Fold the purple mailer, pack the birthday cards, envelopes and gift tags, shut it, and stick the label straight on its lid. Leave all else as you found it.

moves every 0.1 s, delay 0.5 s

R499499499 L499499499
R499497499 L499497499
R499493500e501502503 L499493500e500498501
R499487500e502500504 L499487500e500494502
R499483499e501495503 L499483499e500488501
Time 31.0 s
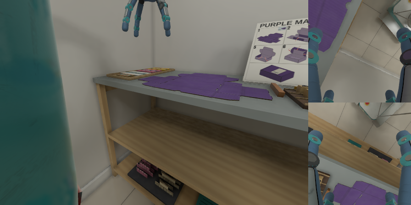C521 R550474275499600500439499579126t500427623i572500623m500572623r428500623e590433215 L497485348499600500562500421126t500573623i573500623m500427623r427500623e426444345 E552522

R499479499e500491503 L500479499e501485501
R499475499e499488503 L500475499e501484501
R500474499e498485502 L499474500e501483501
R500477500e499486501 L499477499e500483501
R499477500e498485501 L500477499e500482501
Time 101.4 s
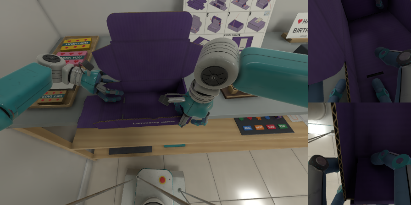C555 R528590294500600500567500574028t500476622i530500622m500517620r483500620e593526262 L468586322590543498521451416062t500538623i538500623m500462623r463500624e424536257 E503556

R498502500
hold
hold
hold
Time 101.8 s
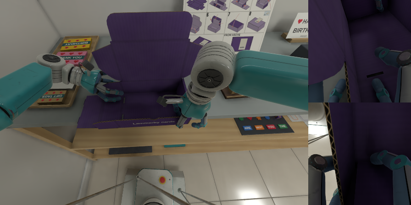C555 R528591294500600500567500574047t500469624i530500623m500529623r471500623e591526262 L468586322590543497521451416062t500538623i538500623m500462623r463500624e424536257 E503556

R500499501t500504500i495500500m500496500r505500500
R501499501500499500500
R502499502500498500500t500504500i495500500m500496500r505500500
R502499502500498500500t500504500i495500500m500496500r505500500
R502498501t500499500i495500500m500496500r505500500
R502498501t500499500i495500500m500496500r505500500
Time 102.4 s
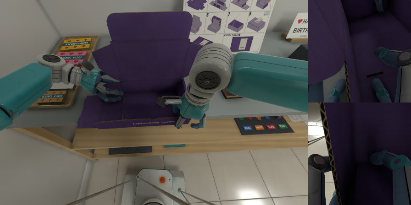C555 R527592294500600500568500573046t500470623i530500623m500530623r471500623e590527262 L468586322590543497521451416062t500538623i538500623m500462623r463500624e424536257 E503556

R502498501i495500500m500496500r505500500
R502497501i499500500m500496501r505500500e502497504
Rt500501500m500496500r505500500
R502498501i499500499m500495500r506500500
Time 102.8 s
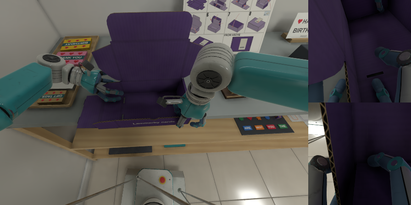C555 R528592295500600500566500575038t500474623i524500623m500526623r476500623e591526262 L468586322590543497521451416062t500538623i538500623m500462623r463500624e424536257 E503556

R502497501m500494500r501500500
R502497501m500495500r500500499
R502497501m500494500
R502497501m500494500
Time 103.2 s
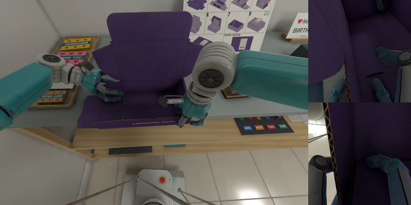C555 R528591295500600501566500575035t500473623i523500624m500521623r482500624e592526263 L468586322590543498521451416062t500538623i538500623m500462623r463500624e424536257 E503556

R502497501t500507498i487500495m500490495r510500496
R502497501t500519492i470500484m500476483r526500485
R502497501t500527484i458500470m500465468r535500471
R501497501t500527483i457500467m500465467r534500470
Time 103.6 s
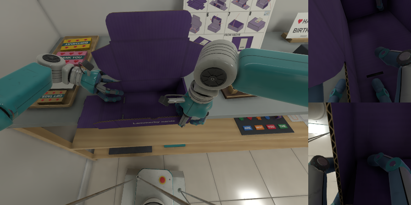C555 R529590295500600500566500575029t500473623i525500625m500516624r484500624e593525263 L468586322590543498521451416062t500538623i538500623m500462623r463500624e424536257 E503556

R499496501500500500500t500521486i464500472m500470472r529500473 Lr478500499
R499495502t500520487m500470473r529500474
Rm500471473
hold
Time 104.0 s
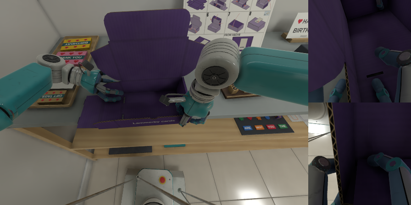C555 R529590295499600500566500575020t500478622i524500624m500511622r489500621e593525263 L468586322591542498521451416062t500538623i537500623m500462623r463500624e424536257 E503556

Ri464500471 Li499500501
hold
Rt500517489i466501475m500474478r526501477
Rt500512493i472501482m500480485r520501484 L499508497499500500500
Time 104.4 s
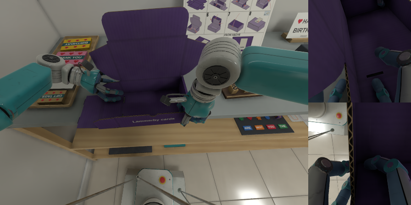C555 R530589295500600500565500576010t500483620i518500622m500506620r494500619e594525263 L468586322591542498521451416062t500538623i537500623m500462623r463500624e424536257 E503556

R498498501t500509496i476501487m500484490r516501489 L499508498498500500500i498500500
R498502501504501501500t500507497i480501489m501488493r513501492
R498506500508501501500t500505497i482501490m501490494r511501493
R498506498514501502500t500505498i484501492m501492495r509501494 L498508496500500500500r478500498
R498505498519500502500t500503499i485501493m501493496r508501495 Li498500499
R498503498522500502500i486501493m501493496r508501496
R498502497523501502500t500502499i487501493r507501496
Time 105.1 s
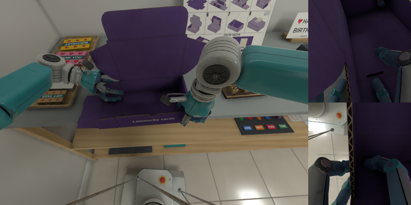C555 R530589295500600500565499576011t500483620i518500622m500507620r493500619e593525263 L468586322590543497521449417062t500538623i538500624m500462623r463500624e424535258 E503556

R498502498520501502500i487502493r506502496 L498508496500500499500i497500499
R498501499516501502500t500501500i487502494m501494497r506502497e503506487
R498501500509501501500i487502494m501494497r505502498 Lr477500499
Ri487502494m501494497r505502498
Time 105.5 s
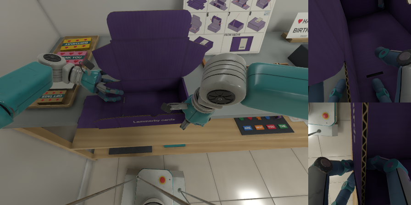C555 R530592295499598519565486575012t500482620i518500622m500508620r493500620e596527258 L468586322590543496521449417062t500538623i538500624m500462623r463500623e424535258 E503556

Ri487502493m501494496r505502497
Ri487502493m501494496r505502497 Li496500499
Ri487502493m501494496r505502497
Rt500500501i487502494m501494497r505502498
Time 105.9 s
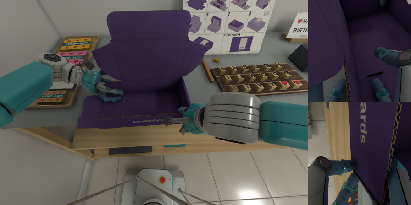C555 R530592294497589546566467568012t500482619i519500622m500508621r493500619e599530251 L468586323590543496521448417062t500538623i539500623m500462623r463500623e423535259 E503556

R498500501i490502495m501496498r504502498 Lr477500499
R498499502499500500500t500500501i497501498m500498499r501501499
R498497502497500500500t500499500i501500500m500501500r499500500
R498495502495500500500t500498500i502500500m500502500r498500500
R499492502494500500500t500496500i503500500m500503500r497500500
R499481500493500500500t500495500i504500500m500504500r496500500
R499468499491500499500t500489502i508500500m500517501r482500502
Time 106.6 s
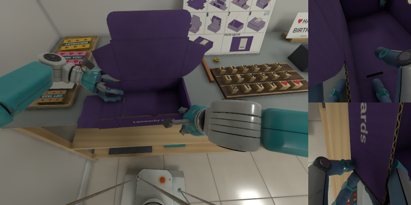C555 R530592294497588547566466567013t500482620i519500623m500508621r493500620e600530251 L468586323590543496521448417062t500538623i538500623m500462623r463500623e423535259 E503556

R500456500487500499500t500488503i507500500m500516502r483500503e501485522
R500452501484500499500t500493502i504500500m500513501e498483526
R499467501489500499500t500500501m500507501r493500501
R499488499t500504501
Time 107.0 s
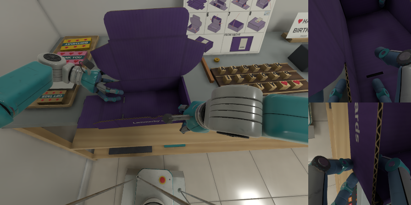C555 R530589294497592540565472570018t500479620i522500623m500511621r490500620e600529253 L468586323590543496521448417062t500538623i537500623m500462623r462500624e424535259 E503556

Li497500500
hold
hold
Li496500500
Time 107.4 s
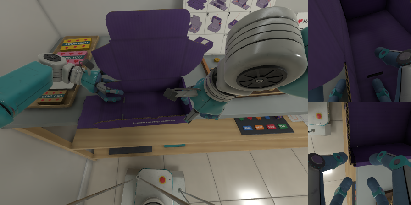C555 R530572294498597523565484574045t500468623i528500623m500526622r474500622e600523261 L468586322590543496521448417062t500538623i538500623m500462623r462500624e424535259 E503556

R500500511497500500500 Lr478500499
R503501529491500499500
R504502543487500499500
R505503546486500499500 Li496500499
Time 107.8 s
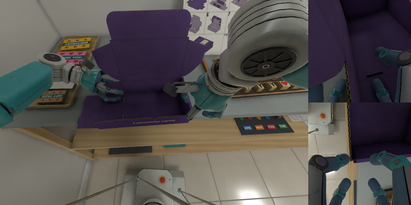C555 R530571294498598521565485575043t500472623i528500623m500528623r472500623e600523262 L468586323590543496521448417062t500538623i538500623m500462623r462500624e424535259 E503556

R504505535489500499500
R502508518
R500510504
R500509500
